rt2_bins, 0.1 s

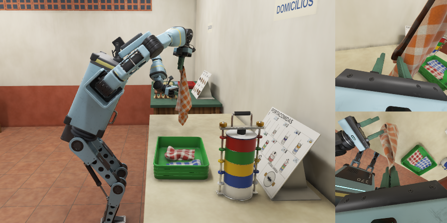R 494 -80 428, -19 -19 -96, 71 -70 0, 2. L 536 -6 242, 77 -62 -17, -63 -78 0, 34. Base. Camera 264 -1730 580, 9 96 -25, 100 -9 0

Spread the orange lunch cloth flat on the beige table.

0 128 128 128 128 128 128 255 129 127 128 128 128 128 177 128 128 128
